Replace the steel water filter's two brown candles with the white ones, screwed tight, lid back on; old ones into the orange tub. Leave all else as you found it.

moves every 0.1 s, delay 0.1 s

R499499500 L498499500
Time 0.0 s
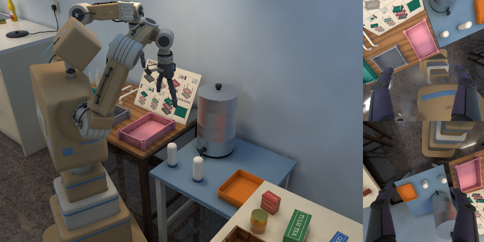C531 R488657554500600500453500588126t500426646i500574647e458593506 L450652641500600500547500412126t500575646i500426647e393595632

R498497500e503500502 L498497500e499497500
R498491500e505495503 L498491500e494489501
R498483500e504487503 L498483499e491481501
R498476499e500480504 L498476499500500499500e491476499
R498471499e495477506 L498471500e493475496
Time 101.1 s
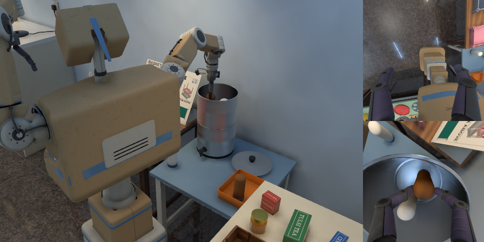C531 R542706655500600500519500598043t500470646i500529646e515617606 L352623534500600500576500565126t500575646i500426647e375565476

R499498498501543500500
R500498498501552500500i500502500
R500498498500556500500t500499500
R500498498500557500500
R500498498500557499500
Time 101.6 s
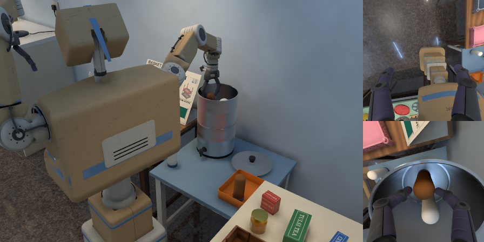C531 R542706655499600500587501549048t500467645i500532646e516612605 L352623534500600500576500565126t500575646i500426647e375565476

R499497498500557499500
R499497498500556499500
R500498498500557500500
R500498499500556500500
R500498499500557499500
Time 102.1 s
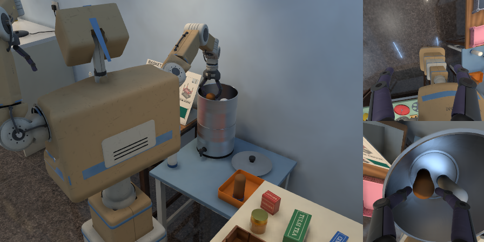C531 R542706655500600500586500448049t500467645i500533646e519609603 L352623534500600500576500565126t500575646i500426647e375565476

R499498499500556499500t500499501
R499498499500557499500
R500498498500556499500
R500498498500558500500
R500498498500556500500
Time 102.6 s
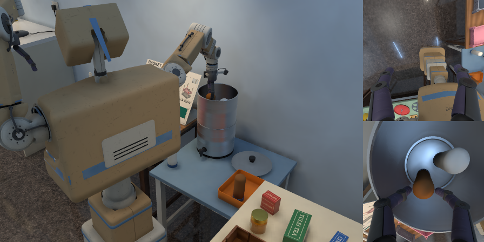C531 R542706655500600500499500400050t500466646i500533646e522610602 L352623535500600500576500565126t500575646i500426647e375565476

R500498498500557500500
R500498498500557499500
R500498498500556500500
R500498497500556500500
R500498497500556500500
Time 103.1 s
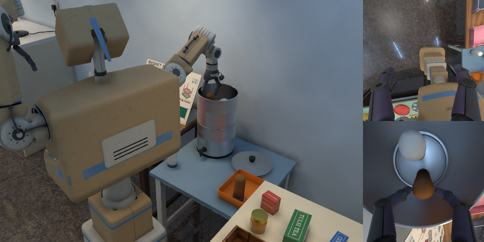C531 R542706656500600500412500452050t500466646i500533646e525614601 L352623535500600500576500565126t500575646i500426647e375565476

R499498498500556500500
R500498498500557500500
R500498498500556500500
R500498497500556500500
R499498498500556500500
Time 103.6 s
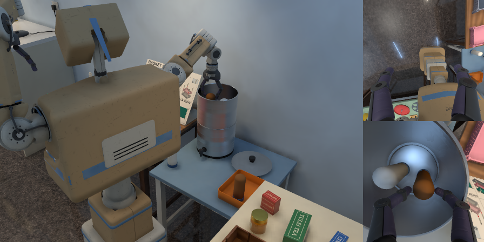C531 R542706655500600500415500552049t500466646i500532646e527618602 L352623534500600500576500565126t500575646i500426647e375565476

R499498498500556500500i500502500
R499498498500557500500e497503502
R500498498500556500500
R500497498500550500500
R500498497500540500500e498503502
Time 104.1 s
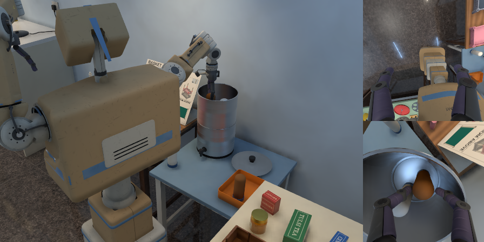C531 R542706656500600500500500600050t500466646i500533646e526620602 L352623535500600500576500565126t500575646i500426647e375565476

R499498497500523500500
hold
hold
R500498498
hold
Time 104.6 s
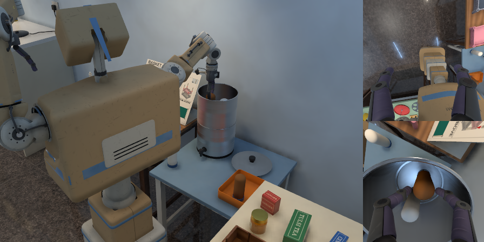C531 R542706655500600500528500596050t500466646i500533646e526621603 L352623534500600500576500565126t500575646i500426647e375565476

Rt500506499i500495500
R500498498501495500500
R500498498501490500500t500506500
R500498498501488500500t500499500i500495500
R500498497500487500500i500495500
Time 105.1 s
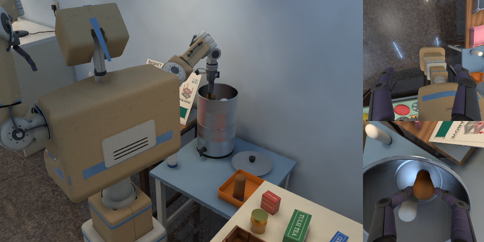C531 R542706656500600500519500598042t500470646i500529646e526620602 L352623534500600500576500565126t500575646i500426647e375565476

R501498497500483500500t500501500i500500501
R500498498500477500500t500512497i500485496
R499498497500468500500t500523493i500470488
R499498497500459500500t500529488i500460480
R499497498500452500500t500528489
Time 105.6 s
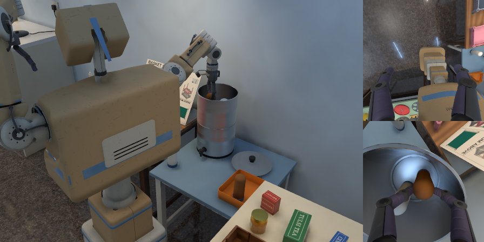C531 R542707655500600500475500597038t500472646i500527646e527619602 L352623535500600500576500565126t500575646i500426647e375565476

R499497498500445500500t500528489i500460481
R499497498500443501500
R499497497500442501500
R499497497501442500500
R499497497501441500500
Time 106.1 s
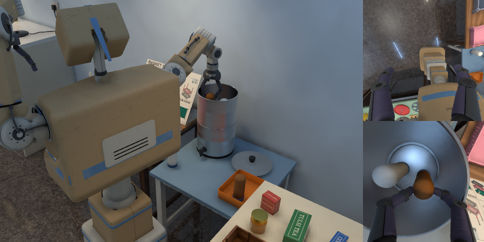C531 R542706656499600499404499529037t500473645i500527646e526615602 L352623535500600500576500565126t500575646i500426647e375565476

R499497498500443500500
R500498498500442500500
R500498498500442500500
R500497497500442500500
R500498497500442500500
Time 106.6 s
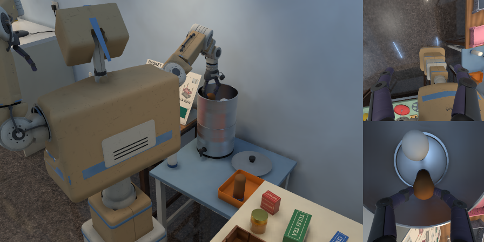C531 R542706656500600499428499431037t500473645i500527646e523612602 L352623534500600500576500565126t500575646i500426647e375564476

R500498498501443500500
R500497498501443500500
R501498498500442500500
R501498498500443500500
R501498498500442500500
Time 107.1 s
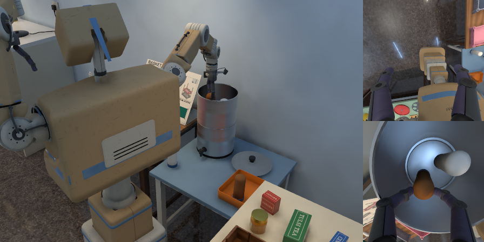C531 R542706655501600499526499403037t500473645i500527646e519609603 L352623534500600500576500565126t500575646i500426647e375564476

R501498498500442500500
R501498499500442500500
R501498499500442500500
R501498499500442500500
R500498499501442500500
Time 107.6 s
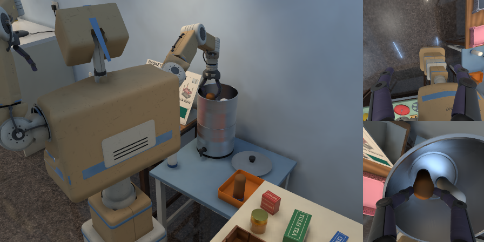C531 R542706655501600500597499477037t500473645i500526646e516611605 L352623534500600500576500565126t500575646i500426647e375565476

R500498499501443500500
R500498499500442500500e500508502
R500498499500443500500e503504500
R500498499500442500500
R500498498500445500500
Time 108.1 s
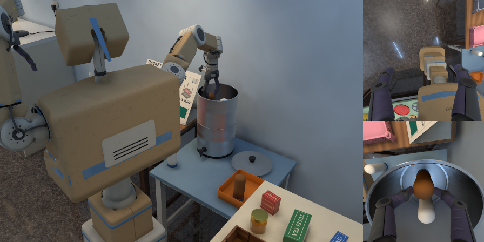C531 R542706655500600500568500574037t500473645i500527646e515613606 L352623535500600500576500565126t500575646i500426647e375565476

R500498498500450500500
R500497498500460501500
R499495498500477501500
R500493498
R499494498501499500500
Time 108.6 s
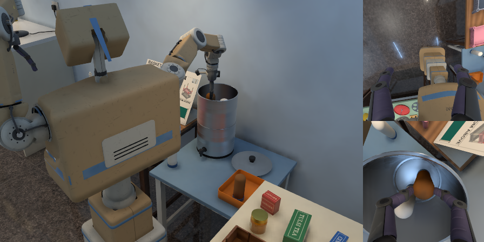C531 R542706655499600500505500600037t500473645i500527646e516617606 L352623535500600500576500565126t500575646i500426647e375565476

hold
hold
hold
R500488498500501500500
R500476498500502500500
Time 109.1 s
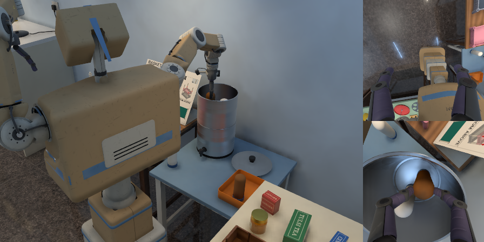C531 R542705655499600501505499600037t500473645i500527646e515617606 L352623535500600500576500565126t500575646i500426647e375565476

R499462496500504500500
R498452493500507500500
R500444488500511500500
R503440481500513500500
R511443472499515500500e499459478
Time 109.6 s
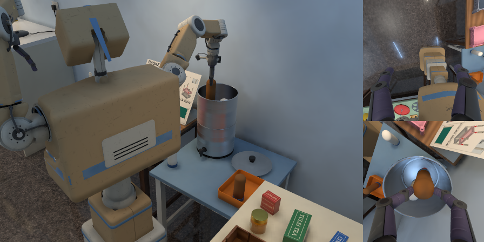C531 R542682653499600501518499598037t500473645i500527646e514603603 L352623535500600500576500565126t500575646i500426647e375565476

R519449465499517500500
R527460459499518500500
R534470455499519499500
R539480452499520499500
R540489450499521500500e514493487
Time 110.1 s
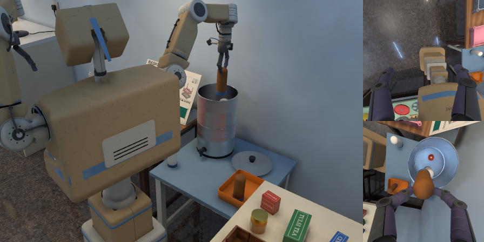C531 R555661633500600501548499587037t500473645i500527646e515584590 L352623534500600500576500565126t500575646i500426647e375565476

R540501449499521500500e515499492
R537512450499520500500
R532523451499519500500
R526532451499519499500
R521538454499518499500
